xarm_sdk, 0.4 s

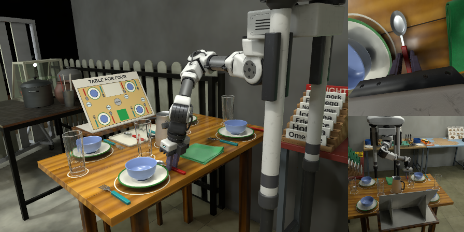R 487 210 756, 24 1 -97, 3 -100 -1, 22. Base. Camera -231 838 1216, 71 -65 -27, -68 -73 -5
arm.set_servo_cartesian([487.1, 209.7, 755.8, -179.6, -14.1, 1.4])
arm.set_gripper_position(166)
base.move(0.0, 0.0, 0.0)

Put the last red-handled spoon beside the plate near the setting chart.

arm.set_servo_cartesian([487.0, 209.8, 764.3, -179.6, -14.2, 1.5])
base.move(0.0, 0.1, 0.0)
